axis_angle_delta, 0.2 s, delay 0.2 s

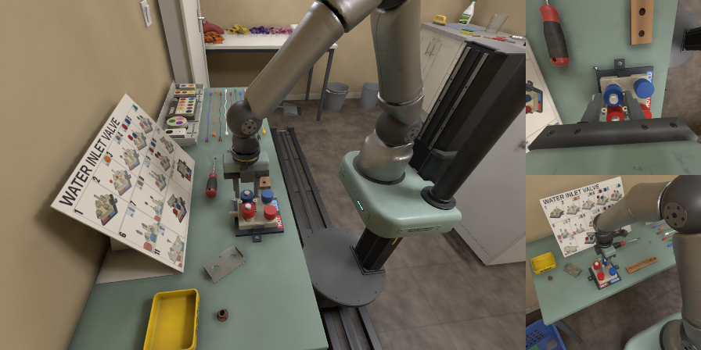R 486 96 901, 0 0 -100, -100 0 0, 40. Base. Camera 515 555 1379, -11 -73 -67, -99 13 3

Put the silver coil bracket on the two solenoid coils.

position: 2.0 4.6 2.7; rotation: 0.01 -0.01 1.00 7.9
